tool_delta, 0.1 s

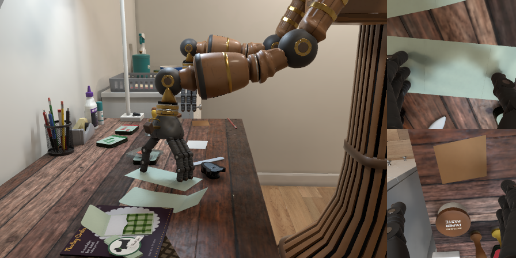R -18 295 1477, 0 100 0, -7 0 -100, 126, tips 0 -75 145, 23 74 147, 0 74 147, -23 74 147. L -82 353 880, -7 98 -20, -86 4 51, 115, tips 0 67 145, 23 -66 147, 0 -66 147, -23 -68 146. Camera 372, 0 26 96, 100 1 0

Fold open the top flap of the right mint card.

R498501500500500500500 L500502504500500500505t500504500i500499500m500499500r500495499
